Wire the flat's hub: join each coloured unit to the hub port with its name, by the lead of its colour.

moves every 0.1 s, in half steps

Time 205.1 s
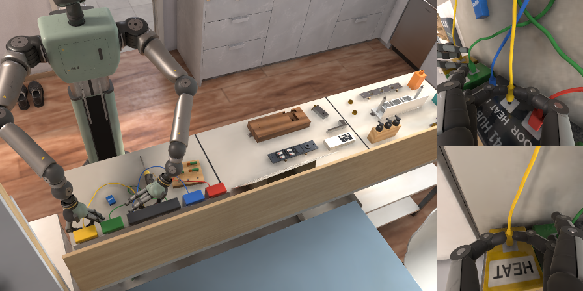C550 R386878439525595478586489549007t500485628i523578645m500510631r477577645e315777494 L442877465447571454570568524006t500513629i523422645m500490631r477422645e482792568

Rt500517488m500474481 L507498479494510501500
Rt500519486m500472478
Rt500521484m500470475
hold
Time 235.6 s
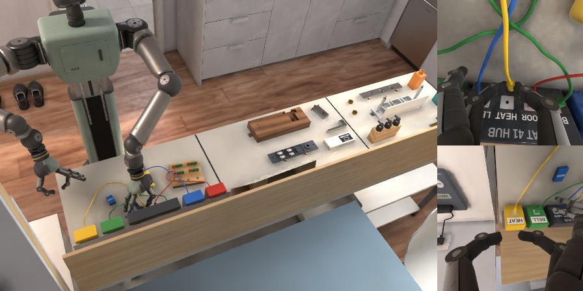C550 R363842461537580453583494555025t500478629i523602629m500520631r477602630e265762509 L442877469518589458591501540006t500514644i523421644m500490646r477417644e466773552

L498480502485518476500
L500482498483518476500
L501490496485518480500
L503494496488516481500
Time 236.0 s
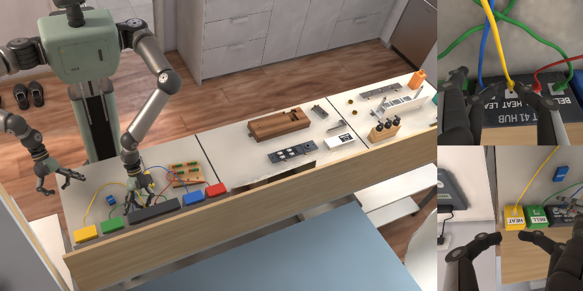C550 R363842461537580453583494555025t500478629i523602629m500520631r477602630e265762509 L442874468526580445595489528006t500514644i523422645m500490646r477417643e466770551

L502498498493508489500
hold
hold
L500498504
L500498504502500498500
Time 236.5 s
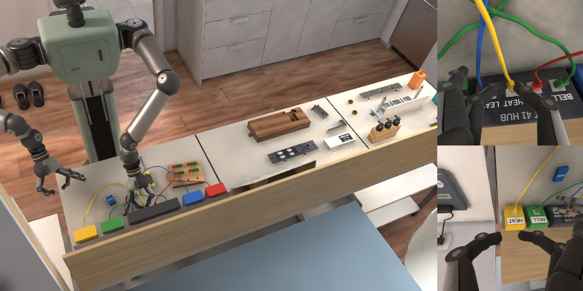C550 R363842461537580453583494555025t500478629i523602629m500520631r477602630e265762509 L442874468527577443595486527006t500514644i523422645m500490646r477417643e465770551

L502500498510498483500
L501500490517496472500
L499498488511496478500
L501496492
